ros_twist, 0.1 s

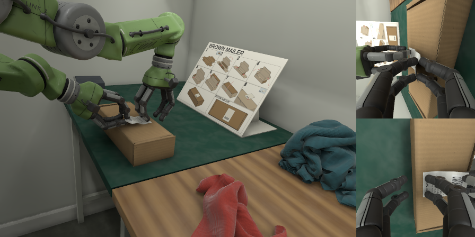R 556 -293 77, -11 8 -99, -81 57 14, 33, tips 18 -23 147, 18 26 147, -18 26 147, -18 -23 147. L 476 -239 90, 70 -50 -50, -41 29 -87, 0, tips 18 12 145, 18 -3 143, -18 -5 143, -18 10 145. Base. Camera -110 -603 371, 88 30 -38, 36 -93 9

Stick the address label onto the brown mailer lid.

right_twist: {linear: {x: -0.003, y: 0.004, z: 0.004}, angular: {x: 0.00, y: 0.00, z: 0.00}}
right_gripper: {position: 0.018}
right_thumb: {thumb_x: 0.000, thumb_y: 0.000, thumb_z: 0.000}
right_index: {index_x: 0.000, index_y: -0.016, index_z: -0.003}
right_middle: {middle_x: 0.000, middle_y: 0.000, middle_z: 0.000}
right_ring: {ring_x: 0.000, ring_y: 0.000, ring_z: 0.000}
left_twist: {linear: {x: -0.027, y: 0.016, z: -0.005}, angular: {x: 0.00, y: 0.00, z: 0.00}}
left_gripper: {position: 0.000}
left_thumb: {thumb_x: -0.001, thumb_y: 0.021, thumb_z: 0.011}
left_index: {index_x: 0.000, index_y: -0.023, index_z: 0.013}
left_middle: {middle_x: 0.000, middle_y: -0.023, middle_z: 0.006}
left_ring: {ring_x: 0.000, ring_y: 0.029, ring_z: 0.010}
cmd_vel: {linear: {x: 0.000, y: 0.000}, angular: {z: 0.00}}
